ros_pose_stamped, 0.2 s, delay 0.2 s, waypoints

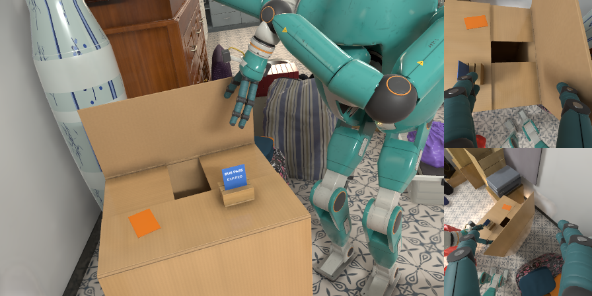R 407 -365 1229, 67 12 -73, 12 -99 -5, 126, tips 0 -75 146, 12 74 147, -12 74 147. L 463 -152 923, 33 -39 -86, -61 -79 12, 126, tips 0 75 145, 12 -74 147, -12 -74 147. Camera 1038 439 1259, -58 -66 -48, -69 71 -14
right_pose: {position: {x: 0.4066, y: -0.3648, z: 1.2287}, orientation: {x: -0.929, y: -0.047, z: -0.363, w: 0.047}}
right_gripper: {position: 0.1261}
right_thumb: {thumb_x: 0.0000, thumb_y: -0.0749, thumb_z: 0.1456}
right_index: {index_x: 0.0115, index_y: 0.0736, index_z: 0.1467}
right_middle: {middle_x: -0.0115, middle_y: 0.0736, middle_z: 0.1467}
left_pose: {position: {x: 0.4631, y: -0.1521, z: 0.9231}, orientation: {x: 0.917, y: -0.296, z: 0.227, w: 0.139}}
left_gripper: {position: 0.1261}
left_thumb: {thumb_x: 0.0000, thumb_y: 0.0752, thumb_z: 0.1453}
left_index: {index_x: 0.0115, index_y: -0.0741, index_z: 0.1465}
left_middle: {middle_x: -0.0115, middle_y: -0.0741, middle_z: 0.1465}

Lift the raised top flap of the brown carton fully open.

right_pose: {position: {x: 0.4064, y: -0.3649, z: 1.2289}, orientation: {x: -0.929, y: -0.047, z: -0.363, w: 0.047}}
left_pose: {position: {x: 0.4131, y: -0.2293, z: 0.9131}, orientation: {x: 0.917, y: -0.297, z: 0.227, w: 0.140}}
left_thumb: {thumb_x: 0.0000, thumb_y: 0.0763, thumb_z: 0.1448}
